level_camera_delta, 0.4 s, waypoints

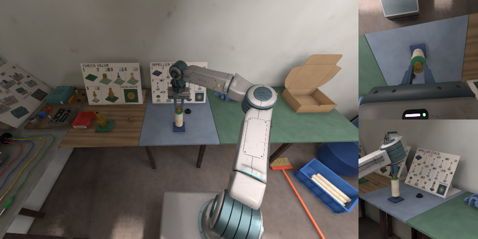R -2 536 590, 0 100 1, -100 0 5, 25. Camera 1524, 0 74 67, 100 0 0

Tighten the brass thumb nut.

R500501501501600501475
